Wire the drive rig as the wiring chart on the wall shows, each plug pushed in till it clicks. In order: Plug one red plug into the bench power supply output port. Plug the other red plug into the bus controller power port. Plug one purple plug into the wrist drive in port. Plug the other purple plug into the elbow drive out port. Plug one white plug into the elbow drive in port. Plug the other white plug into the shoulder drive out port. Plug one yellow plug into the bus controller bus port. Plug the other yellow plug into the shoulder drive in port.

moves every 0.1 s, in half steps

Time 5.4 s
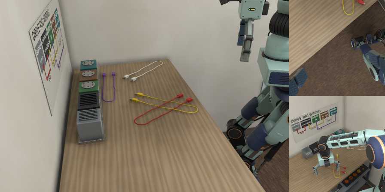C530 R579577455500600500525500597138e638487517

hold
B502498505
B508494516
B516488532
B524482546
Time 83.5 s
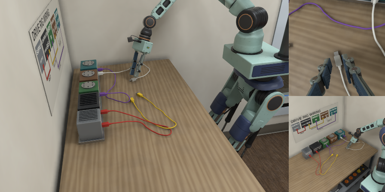C530 R482649573468591473437501577028e570530609

R500534500
R500526500
R501522498
R500512500
hold
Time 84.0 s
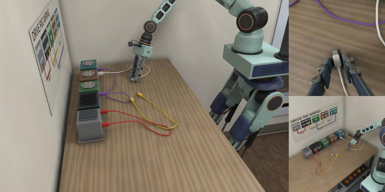C530 R481654573468591473436500577028e568533609

hold
hold
R500502500498500499490
R500502500498500499490
R500502500500500500472
hold
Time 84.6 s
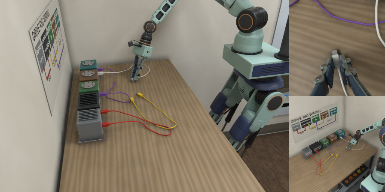C530 R481654573467591473436500577015e568533609

hold
hold
R501498498
R500482500
R499460502
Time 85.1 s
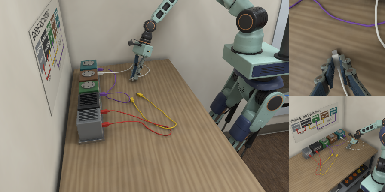C530 R481651573467591473436500577015e569532609

R500438500
R500432500
R500454500
R498484499
R497500501
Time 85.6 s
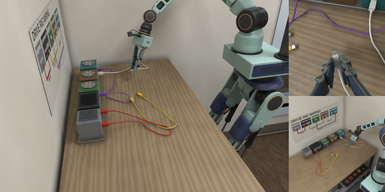C530 R481640573468591473436500577015e573525608

hold
hold
hold
R479492488501512498500
R456482477501524498500
R443480467501530498500
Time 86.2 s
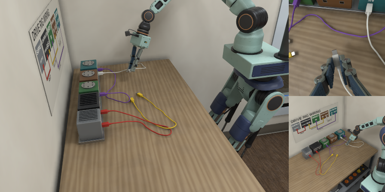C530 R477638570466591476443501582015e570524603

R438484464501532498500e456486433
R437494465503532499500
R437506465503534499500
R438520468502534501500
R440530476502532501500
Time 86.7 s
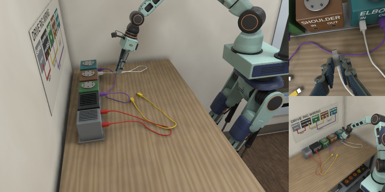C530 R460638561462592488470500596015e557523584

R448534486502522501500
R455530490500514500500
R462522494
R468512495
R481506496
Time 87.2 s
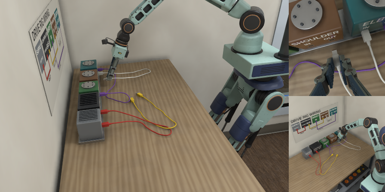C530 R448645559461592493482500598015e548532576

hold
hold
hold
R491498499
R483498497
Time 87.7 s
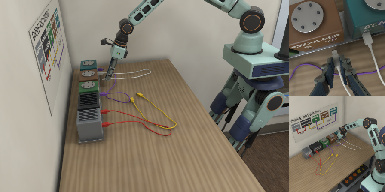C530 R446645558460592493482500598015e547533575

R483498497
R488498497
R489500498
R489502498
R489500498
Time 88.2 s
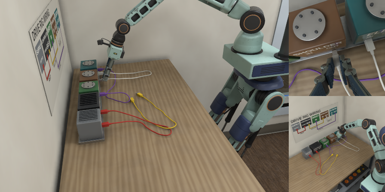C530 R443645557461592492482500598015e545536574

R489498498
hold
R496500500
hold
hold
R492498498501500503500
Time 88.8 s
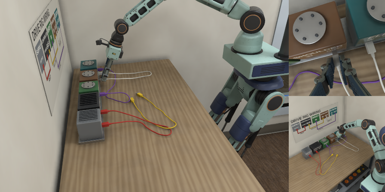C530 R441645557461592492482500598015e544538574

R483498497
R477500496500500504500
R477500496
R479500497499500506500
hold
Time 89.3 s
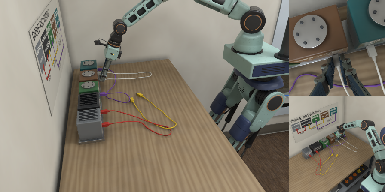C530 R439645557461592493481500598015e543540573

hold
hold
R497498498500502500500
R504496500
R506496501500500500500
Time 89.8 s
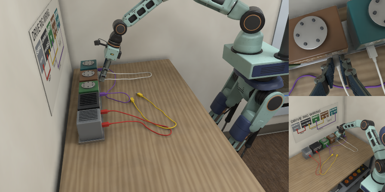C530 R439645557460591493482500598015e543539573

R506496501
hold
hold
R506496501501500498513
hold
hold
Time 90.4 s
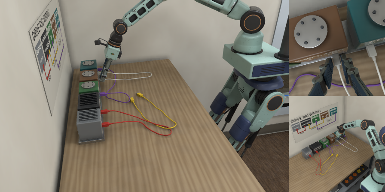C530 R440644557460592493482499598027e544538573

hold
hold
hold
R504488500
R512466500
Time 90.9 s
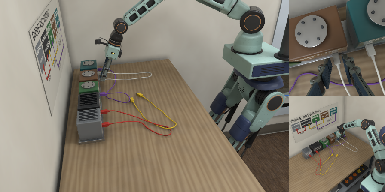C530 R440642557460592493482500598028e544537573

R524448495500508500500
R532444489500520500500e529440478
R536452477500532500500
R537468473500538500500
R537482464500538500500
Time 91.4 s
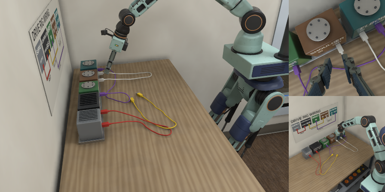C530 R449631552459591503507500600028e551522564

R538494462501538498500
R538502459501538498500
R537508457501540498500
R534510457500540500500
R534512457500540500500
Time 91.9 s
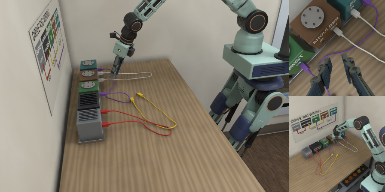C530 R459632541462591517541501591028e555517543

R536512458501540498500
R537512457503538499500
R536512458503538499500
R537514457500540500500e505514447
R534512457500540500500e502516453
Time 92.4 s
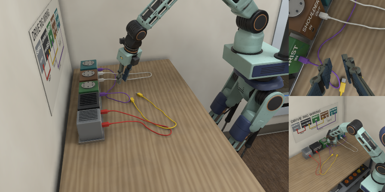C530 R469635529471591530571500570028e558519526

R533512459503538499500e502520453
R537512457503538499500
R535512456500540500500
R535512460500538500500
R534512457500538500500
